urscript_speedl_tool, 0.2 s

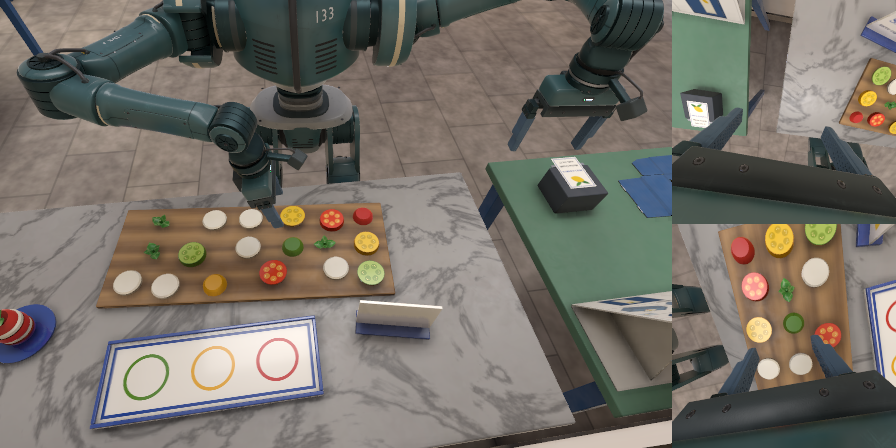R -104 583 456, 22 98 3, 10 1 -100, 73. L 391 436 497, 0 100 0, -100 0 -6, 110. Base. Camera 1585, 2 82 58, 100 -3 0

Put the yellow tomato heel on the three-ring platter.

speedl(in_tool([0.004, -0.056, 0.088, -0.38, 0.22, 1.46]), a=5) # right
rq_move(86) # right
speedl(in_tool([0.000, 0.000, 0.000, 0.00, 0.00, 0.00]), a=5) # left
rq_move(0) # left
set_base([0.000, 0.000, 0.00])
